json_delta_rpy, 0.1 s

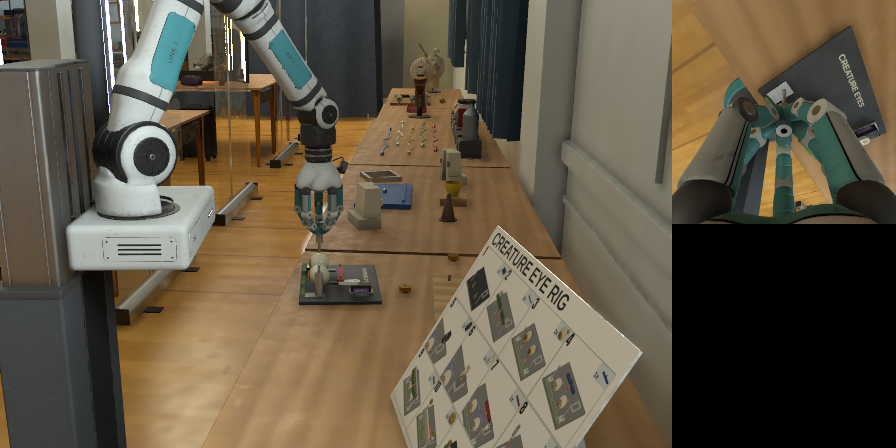R 381 284 106, 0 1 -100, 3 -100 -1, 10, tips 0 -13 145, 13 -5 146, 8 10 145, -8 10 145, -12 -4 145. Base. Camera 401 -1312 551, 1 96 -26, 100 -1 0

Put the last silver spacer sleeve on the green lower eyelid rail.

{"arm": {"position": {"x": 0.0, "y": 0.0, "z": -5.8}, "grip": 0.00}}
